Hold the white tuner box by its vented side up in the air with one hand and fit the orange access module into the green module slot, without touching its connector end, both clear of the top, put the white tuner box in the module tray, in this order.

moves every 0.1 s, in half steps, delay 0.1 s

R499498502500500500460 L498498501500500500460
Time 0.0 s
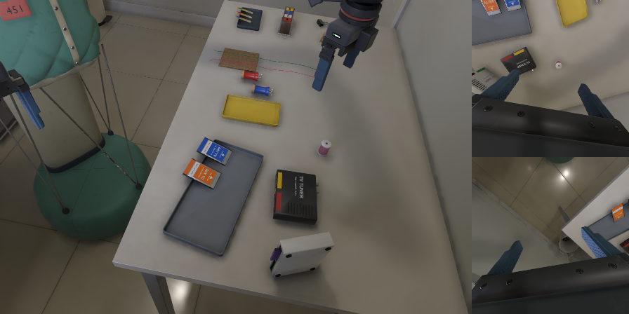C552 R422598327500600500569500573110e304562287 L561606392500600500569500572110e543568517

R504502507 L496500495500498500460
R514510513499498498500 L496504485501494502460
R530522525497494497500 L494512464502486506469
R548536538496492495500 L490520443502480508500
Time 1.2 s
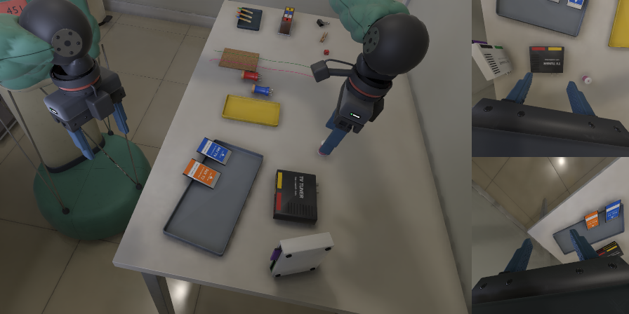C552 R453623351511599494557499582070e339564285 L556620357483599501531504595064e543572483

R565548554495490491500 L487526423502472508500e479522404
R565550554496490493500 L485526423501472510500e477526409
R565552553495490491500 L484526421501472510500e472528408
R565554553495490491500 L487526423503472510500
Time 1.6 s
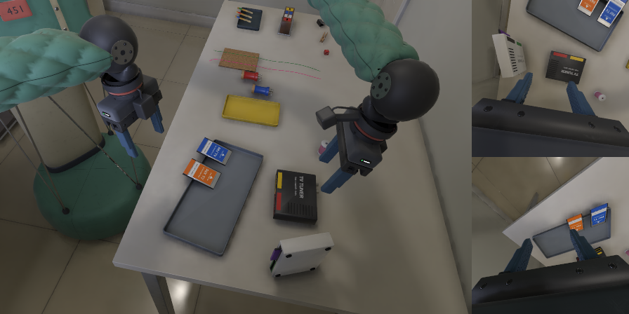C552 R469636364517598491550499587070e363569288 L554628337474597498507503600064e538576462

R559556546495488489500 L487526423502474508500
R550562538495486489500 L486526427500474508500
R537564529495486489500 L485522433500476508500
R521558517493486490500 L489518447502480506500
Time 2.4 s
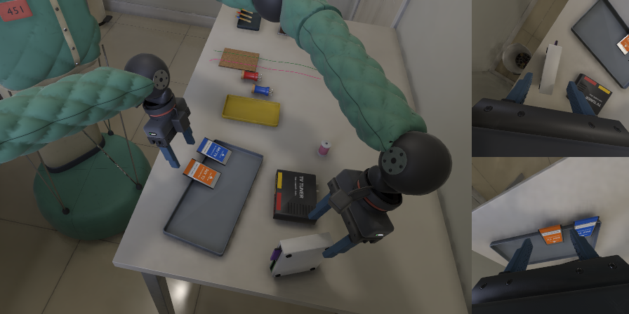C552 R482657373530595488535500594070e379581292 L551637314466594493479500598064e529584439

Le485504475
hold
hold
L498498501
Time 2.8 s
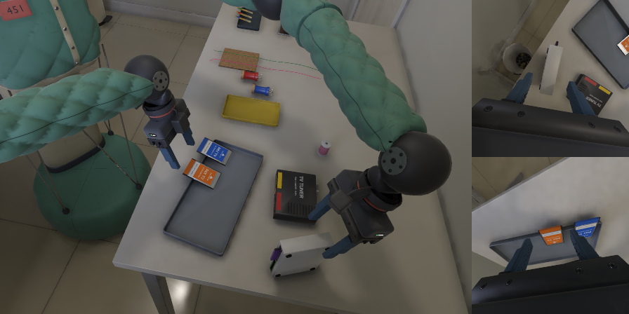C552 R482658373530595488535500594070e379580292 L551637314466594493479500598064e529583439

hold
hold
R497494503
hold
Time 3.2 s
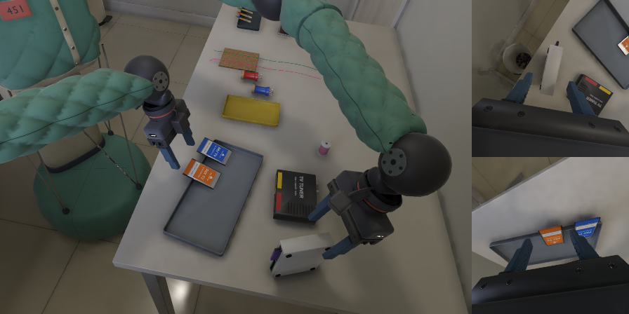C552 R482657373530595488535500594070e379580292 L551637314466594493479500598064e529583439

hold
L498498501
R502502499 L496508501
R504510499 L490520501
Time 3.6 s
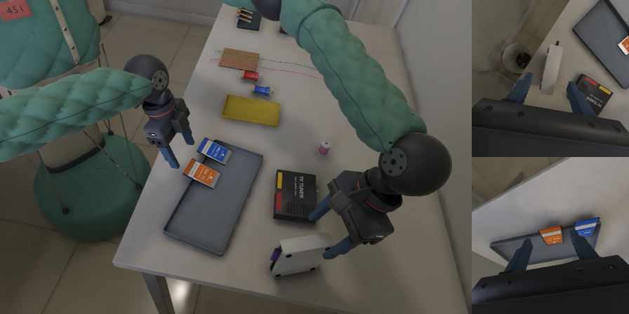C552 R482658373530595488535500594070e379581292 L551637314467594493479500598064e529583439

R505520496 L485536498
R509528495501498498500 L481548497
R511532495 L479552498
R509530495 L479552498
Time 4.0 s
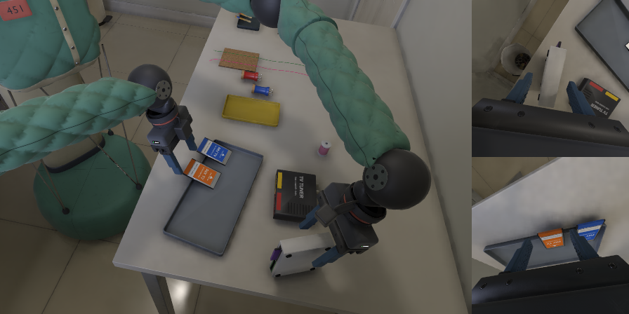C552 R484663372531594489534499594070e379584292 L548646313467594493479500598064e529587439

R506524498 L481544499e487530475
R504518501 L484534500
R504512501 L487518499
R502506501 L492510500
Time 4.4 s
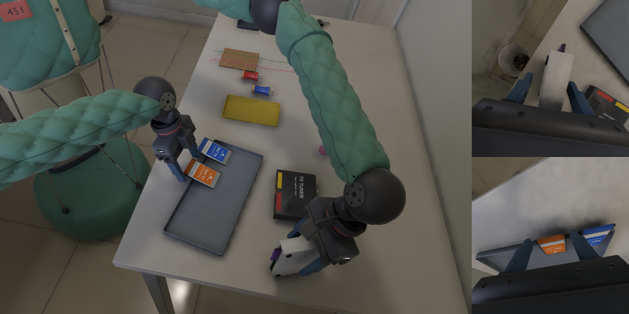C552 R486668372531594489534499594070e380588292 L544656312467594493479500598064e529592439

L496504501
hold
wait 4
L497494503
hold
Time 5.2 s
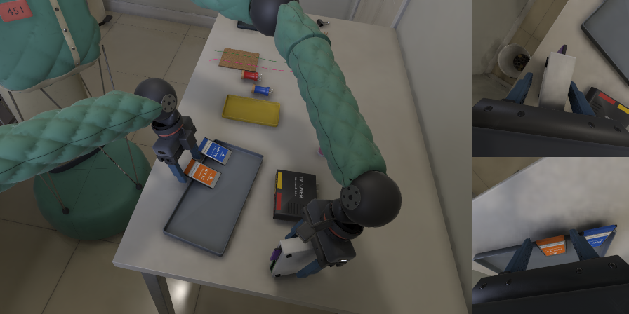C552 R486669372531594489534499594070e381589293 L544657312466594493479500598064e529593439

L497494503
hold
hold
R498498501500500500470 L499498502500500500460
L499498502500500500460
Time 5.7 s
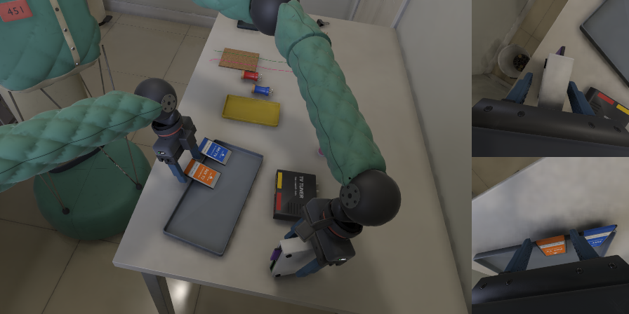C552 R486669372531594489534499594070e381589293 L543657312467594493479500598064e529593439

L499496502500500500460
L499496502500500500460
L498496501500500500477
hold
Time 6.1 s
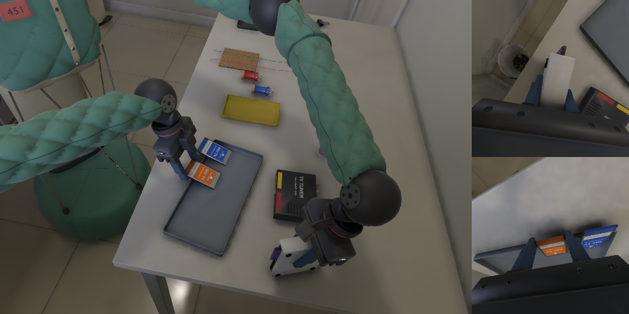C552 R486669372531594489534499594053e381589293 L543657312466594493479500598028e529593439

hold
hold
R499496502 L499496502
R498484501496500501500 L499484502
R498470501492500502500 L497466503
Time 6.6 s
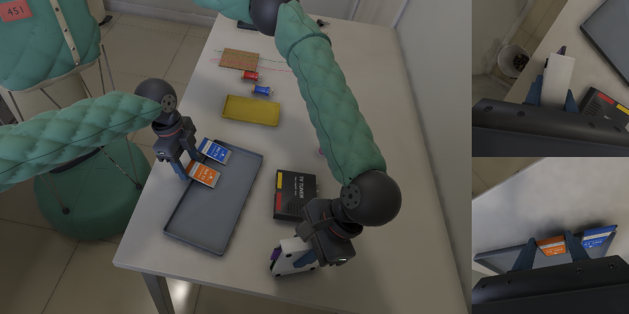C552 R486668372531594488534500594053e381588293 L543656312466594493479500598028e529593439

R494446500484498502500 L491436511499502498500
R485426498474496505500 L481414522500504500500e499466498
R474428497462494506500 L465412539500510500500
R466446497455492509500 L447428556502516499500
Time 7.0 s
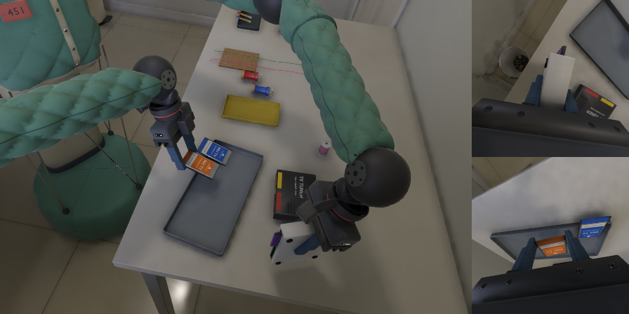C552 R483655371529592472531519593053e385574296 L539641317467594494483500599028e532584445

R463454496451492510500e545428535 L438444569504518501500
R463456496451492510500e547426541 L435452572505520503500
R462456496451492510500 L433454573504520501500
R460456497451492510500 L431454571504520501500e512484534
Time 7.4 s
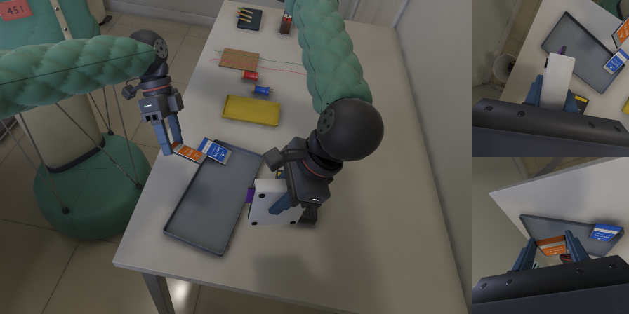C552 R475646370527577443523553582053e395557305 L525631332467594501497497600028e537579458

R460454497451492510500e547426557 L431452571506520500500e507482533
R460452499451492510500e549396580 L431454571506520500500e508486529
R462450498451492510500e554370610 L431454571504520501500e508488529
R461450501451494510500e553366630 L435454572504520501500e506488527
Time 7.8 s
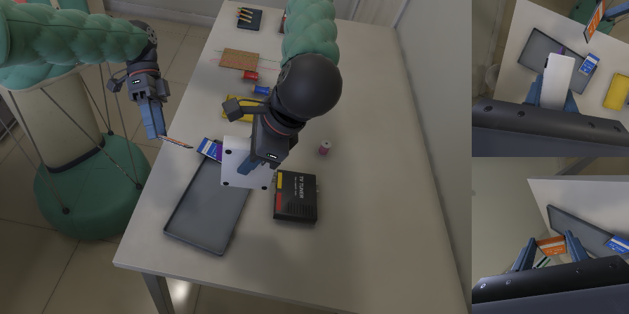C552 R467636369527553420514580558053e405533323 L511621348468594509512494599028e540573469

R461450503453494509500e551378644 L444462559504516501500e503490518
R465452500451492510500e549388661 L453470546504514501500e501494510
R478454496453494509500e547410668 L469476530502510501500
R498458492457494508500e544440650 L478484517
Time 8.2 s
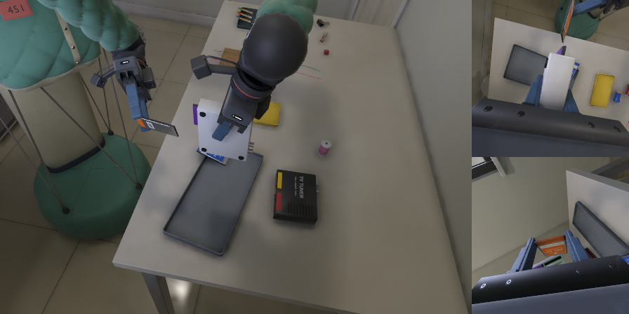C552 R461627369530527408506595530053e412512349 L502615358469594514522492597028e540570474

R522472490469496507500e537478594 L488492508502502499500
R539486485481498505500 L494496502
R536496486490498503500
R523496492
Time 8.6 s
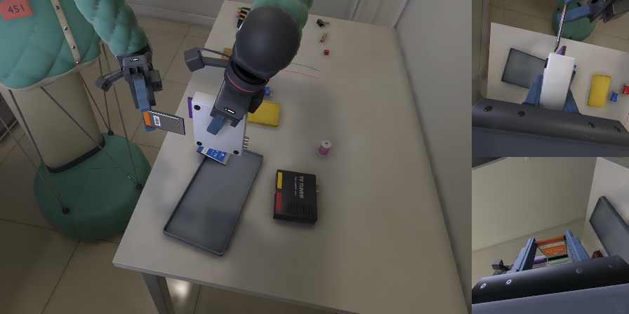C552 R468622366531508405501600509053e420504372 L500615359469594516523492597028e540569474

R508496500498500499500
hold
hold
R498498501
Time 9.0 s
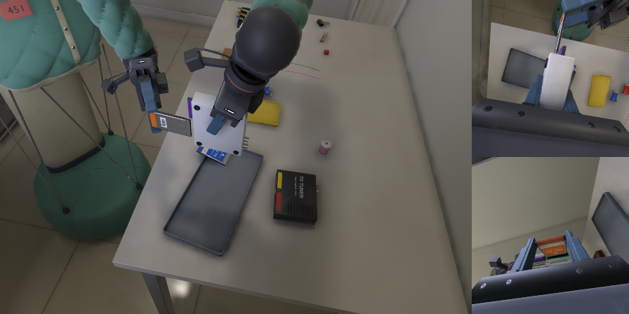C552 R470622366531507405502600508053e420504373 L500614360469594515523492597028e540569475

hold
hold
R496498499
R494498500 L495496497
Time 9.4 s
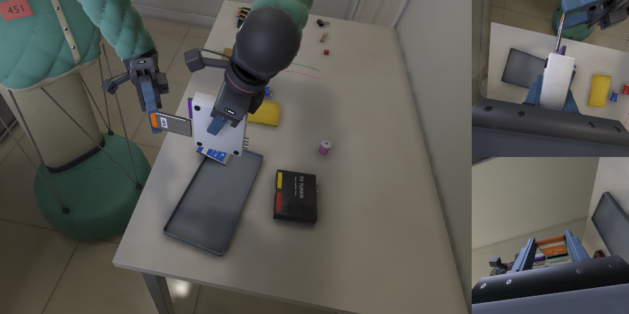C552 R470622366531507405502600508053e420505373 L500615359469594516523492597028e540569475

hold
hold
hold
R498498499
R501498498
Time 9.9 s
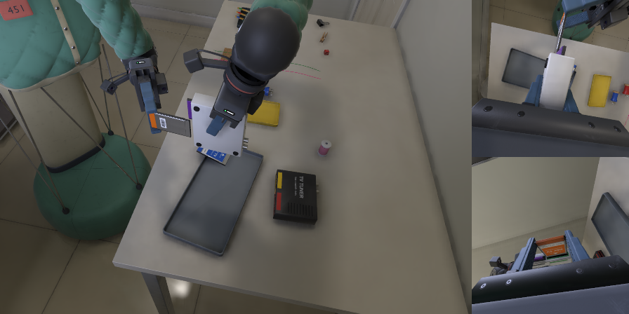C552 R469622366531507405502600508053e420505373 L500615359469594516523492597028e540569474

R503498497501498498500
R503498497
R505498496
R508498498
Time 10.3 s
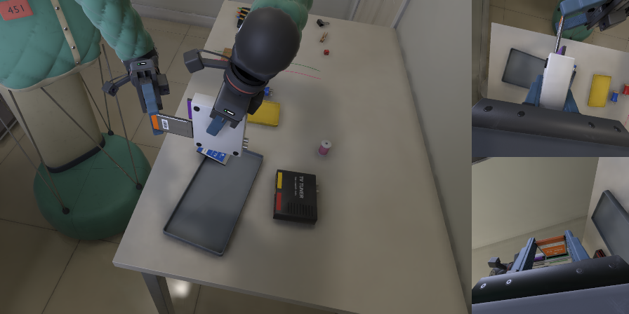C552 R471623365532507406503600509053e420505372 L500615359469594516523492597028e540569474

R508498498
R508498498
R508496498
R508496498
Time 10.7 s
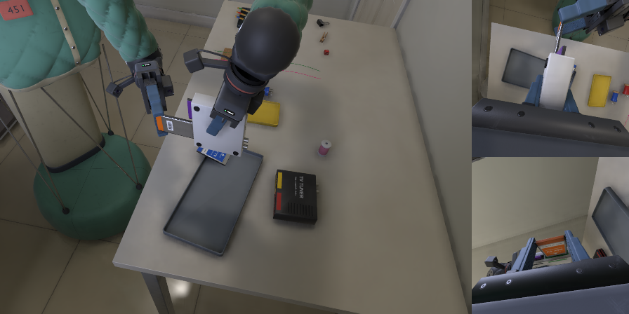C552 R474623364532507406503600509053e421505373 L500615359469594516523492597028e540569474

R508498498
R508498498
R507496496
R507496496
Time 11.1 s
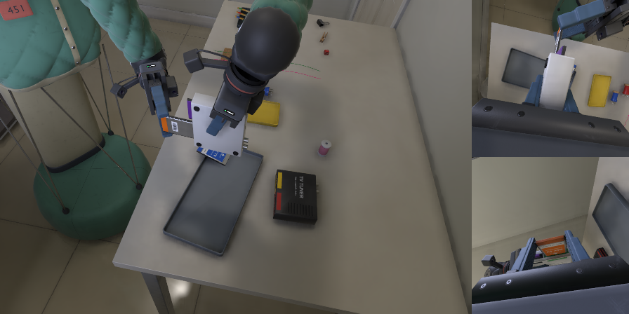C552 R476623364532507406503600509053e421505373 L500615359469594516523492597028e540569474

R508496498
R508498498
R510498497
R508496498
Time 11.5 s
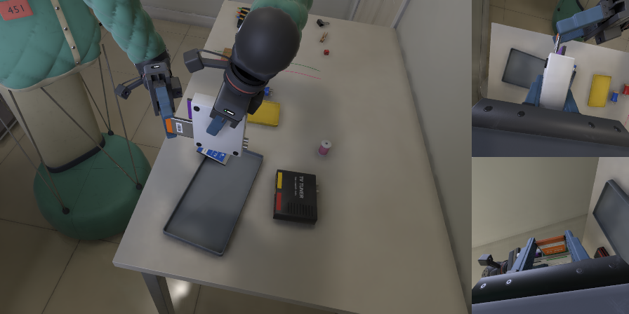C552 R479623363532507406503600509053e422506373 L500615359469594515523492597028e540569474

R508496498
R507496496
R507498496
R508498498
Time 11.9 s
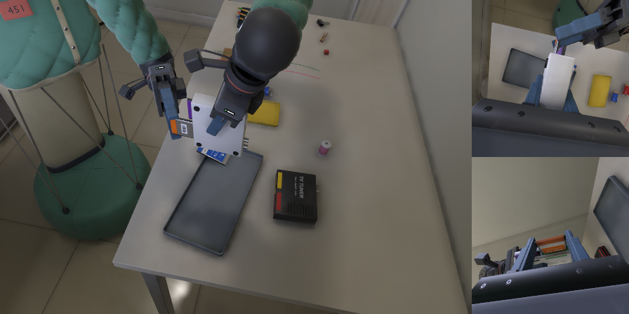C552 R481623363532507406502600509053e422506373 L500615359469594515523492597028e540569474

R510496497
R508496498
hold
hold
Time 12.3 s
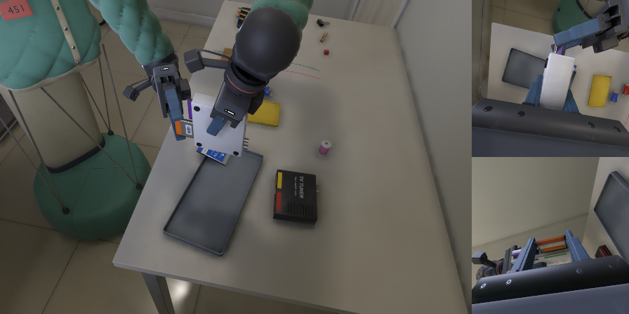C552 R483623362532507406502600509053e422506373 L500615359469594515523492597028e540569474

hold
R498498499500500500517
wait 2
R496496501
hold
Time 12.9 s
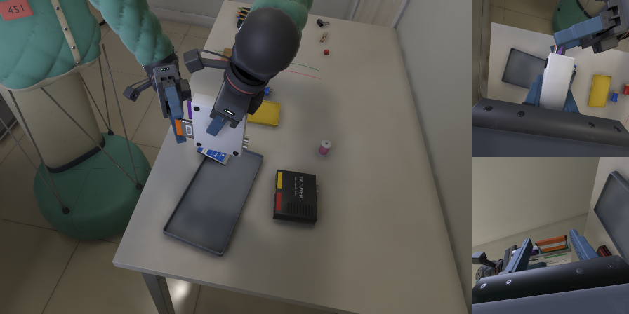C552 R483623362532507406502600509070e422506373 L500615359469594516523492597028e540569474

hold
R494498500500502500500
R487496499500510500500
R480494502501520502500
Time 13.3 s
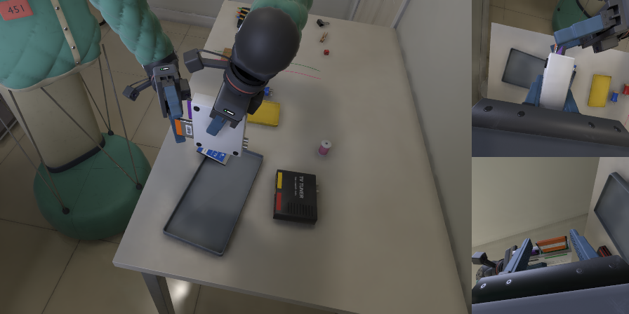C552 R482622362529507405502600509070e422507373 L500615359469594516523492597028e540569474

R472494504501528502500
R469494502501528502500
R476494503499520502500
R486494502498512501500
